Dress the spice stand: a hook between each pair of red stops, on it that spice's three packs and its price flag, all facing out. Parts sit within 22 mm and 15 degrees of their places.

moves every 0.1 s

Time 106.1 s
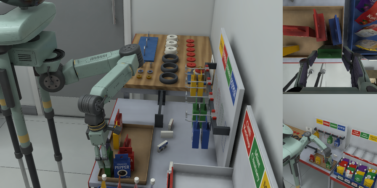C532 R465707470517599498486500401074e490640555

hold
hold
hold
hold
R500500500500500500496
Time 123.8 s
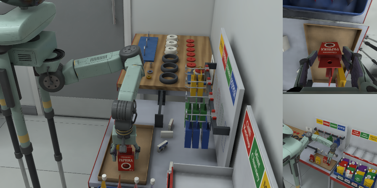C532 R484708472500599517400500505074e490641552

hold
hold
hold
hold
hold
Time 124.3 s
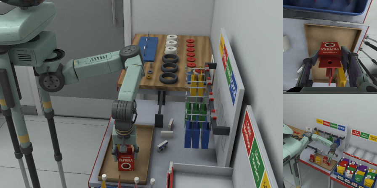C532 R484708472500599517400500505063e490641552

R500500500500500500496
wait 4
R500489500
R500476500
R500462500500499499500
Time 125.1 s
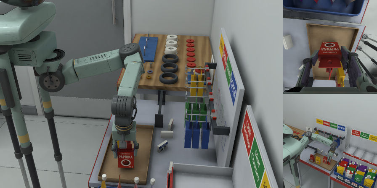C532 R484701472501599517400500505063e489638552

R500455500
R500450500
R501452501500501500500
R505455506500504500500
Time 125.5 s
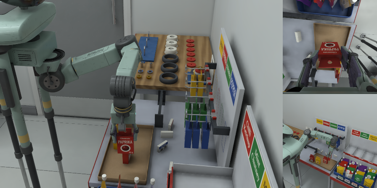C532 R484682473501599516400500505063e486629553

R510461513501509500500
R519475525501517500500
R528488535501525500500
R533497541500529501500
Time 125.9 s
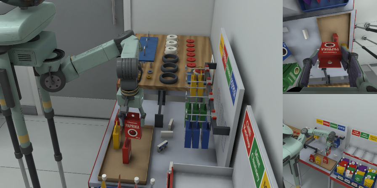C532 R493672484506599516405500532063e485627561

R534499543500530500500e494507542
R534500543500530500500e489501543
R534500543501531500500e488504541
R535500544501531500500
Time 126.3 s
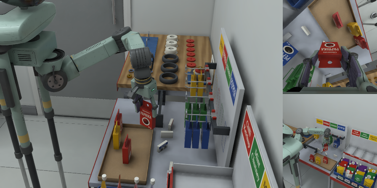C532 R507672501511599512428500569063e481629578

R536500544500531499500e486508539
R534499542500531499500e482501537
R534499543501532499500e483504534
R534500543501531500500
